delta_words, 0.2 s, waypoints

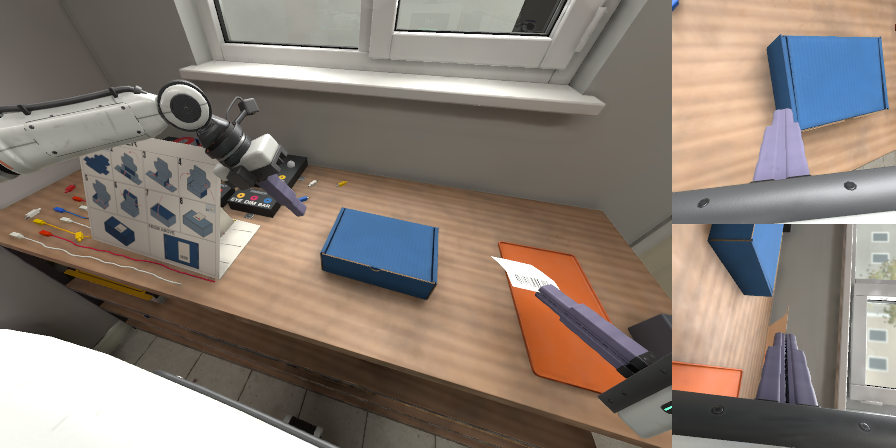R 351 355 185, -28 17 94, 6 -98 19, 0. L -81 337 378, 51 85 10, 84 -47 -29, 0. Base. Camera 1278, 0 71 70, 100 0 0

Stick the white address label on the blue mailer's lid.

R left 15 down 1 away 13 tipaway 0 open 4 L down 1 open 1 B500500500
